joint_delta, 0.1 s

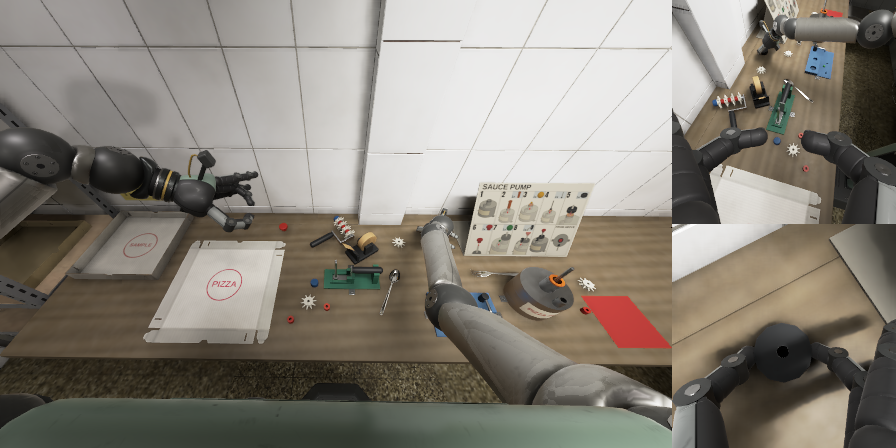R joints 37 -2 25 44 24 -39 69, 741 -407 879, 50 -26 -83, -43 -90 3, 49, tips 0 -35 145, 23 95 136, 0 32 146, -23 95 136. L joints 47 73 -31 120 -63 27 155, 483 192 1288, 18 -79 -58, -98 -22 0, 29, tips 0 25 129, 23 -101 130, 0 -22 131, -23 -103 129. Torso joints 928. Base. Camera 133 2 1651, 65 1 -76, 1 -100 0

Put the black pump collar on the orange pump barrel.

R493493494537515474486485t500517496i500496503m500476493r500496503 L499501500500501500500501t500501500i500499499m500500500r500501501 B500500500
